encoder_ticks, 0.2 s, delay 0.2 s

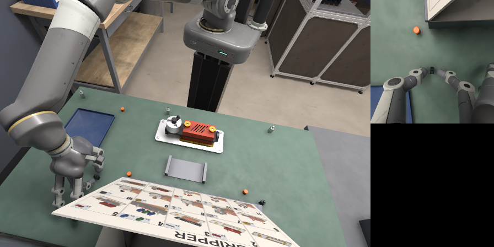R joints 27 71 32 60 -46 70 -31, 746 -92 39, -4 15 -99, 97 23 0, 22, tips 0 -23 175, 30 125 157, 0 22 178, -30 124 157. Torso joints 863. Base. Camera 817 231 641, -56 -22 -80, -47 88 9
2352,2855,2417,2733,1527,2846,1692,22,0,-23,175,30,125,157,0,22,178,-30,124,157,863,0,0,2048

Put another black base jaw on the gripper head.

2351,2858,2416,2734,1527,2840,1696,20,0,-22,176,30,125,157,0,19,178,-30,124,157,863,0,0,2048
